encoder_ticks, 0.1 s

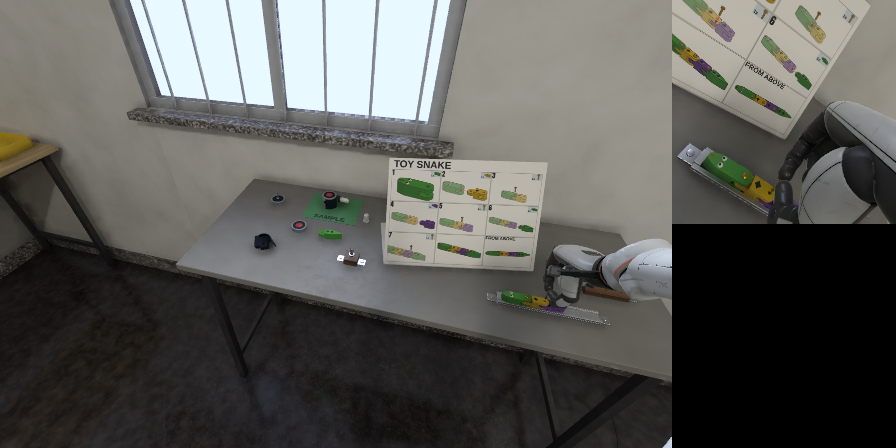R joints 18 17 110 41 24 -69, 677 -119 53, 7 0 -100, 99 9 7, 0, tips 24 54 154, 26 76 157, 9 63 94, -15 59 84, -31 58 76. Torso joints 360. Base. Camera 21 187 678, 73 28 -63, 36 -93 0
2254,2236,3302,2512,2317,1259,0,24,54,154,26,76,157,9,63,94,-15,59,84,-31,58,76,360,0,0,2048

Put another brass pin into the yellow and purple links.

2256,2236,3316,2579,2300,1198,0,24,58,153,27,73,156,9,63,94,-15,60,83,-30,57,76,360,0,0,2048
